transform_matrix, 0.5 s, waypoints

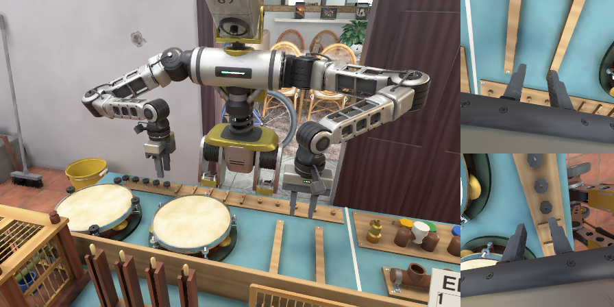R 275 -193 891, 1 0 -100, -100 2 -1, 35. L 398 253 914, 1 -1 -100, 1 -100 1, 34. Base. Camera 998 214 1398, -85 -21 -48, -25 97 0
right matrix: -0.023 -1.000 0.006 0.275 -1.000 0.023 0.002 -0.193 -0.002 -0.006 -1.000 0.891; gripper: 0.035
left matrix: 1.000 0.009 0.007 0.398 0.009 -1.000 -0.006 0.253 0.007 0.006 -1.000 0.914; gripper: 0.034
base: 0.000 0.000 0.000

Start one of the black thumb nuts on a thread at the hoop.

right matrix: -0.380 -0.925 -0.001 0.256 -0.925 0.380 0.002 -0.199 -0.001 0.001 -1.000 0.855
left matrix: 1.000 0.013 0.002 0.388 0.013 -1.000 -0.003 0.302 0.002 0.003 -1.000 0.913; gripper: 0.037
base: 0.000 0.000 0.001
